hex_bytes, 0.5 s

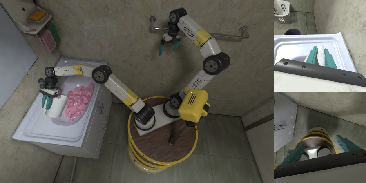R 256 655 806, 0 100 0, 91 0 41, 110. L -613 901 458, -29 70 -66, -92 0 40, 24. Camera 1978, 4 83 56, 100 -5 0

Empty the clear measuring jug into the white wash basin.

8007FF8008008007FF0007737F676B8079F280AFFA
